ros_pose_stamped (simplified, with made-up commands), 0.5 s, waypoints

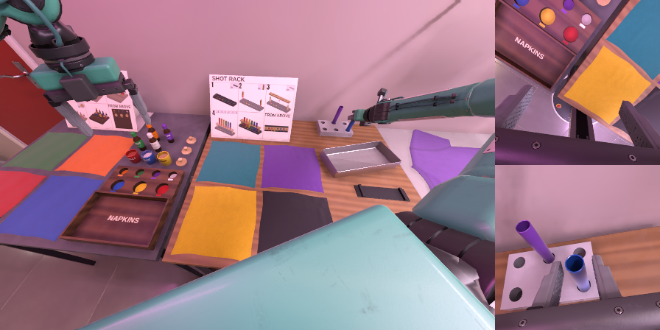R 607 -782 928, 69 -33 -64, -43 -90 1, 37. L 514 138 1192, 0 0 -100, 0 -100 0, 110. Base. Camera 127 -29 1418, 60 -22 -77, -35 -94 0
right_pose: {position: {x: 0.6075, y: -0.7819, z: 0.9282}, orientation: {x: 0.884, y: -0.198, z: 0.413, w: 0.096}}
right_gripper: {position: 0.0369}
left_pose: {position: {x: 0.5142, y: 0.1381, z: 1.1925}, orientation: {x: -1.000, y: 0.000, z: 0.001, w: 0.001}}
left_gripper: {position: 0.1100}
base: {forward: 0.0000, left: 0.0000, turn_left: 0.000}

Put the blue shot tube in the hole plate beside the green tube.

right_pose: {position: {x: 0.6077, y: -0.7817, z: 0.9293}, orientation: {x: 0.884, y: -0.198, z: 0.413, w: 0.096}}
right_gripper: {position: 0.0329}
left_pose: {position: {x: 0.5142, y: 0.1380, z: 1.1924}, orientation: {x: -1.000, y: 0.000, z: 0.001, w: 0.000}}
